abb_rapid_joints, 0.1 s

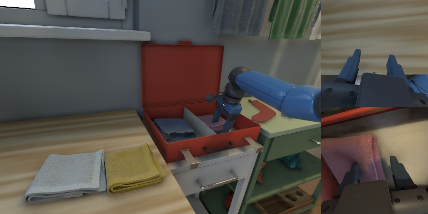R joints 36 40 52 1 -80 84, 589 -577 736, 18 -10 -98, -85 49 -20, 62. L joints 3 -1 133 11 -97 -44, 498 197 880, 56 -16 -81, -62 -73 -29, 55. Torso joints 577. Base. Camera 365 111 1103, 57 -71 -41, -76 -64 5
T_ROB_R: MoveAbsJ [35.9,39.7,51.5,1.4,-79.5,83.8], vmax, fine, tool0;
T_ROB_R: g_MoveTo 62.0;
T_ROB_L: MoveAbsJ [3.4,-0.9,132.7,11.3,-97.3,-43.9], vmax, fine, tool0;
T_ROB_L: g_MoveTo 55.1;
Set_torso [576.6];
Set_base [0.0,0.0,0.0];

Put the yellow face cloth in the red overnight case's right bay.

T_ROB_R: MoveAbsJ [35.7,39.7,53.5,1.0,-82.2,84.0], vmax, fine, tool0;
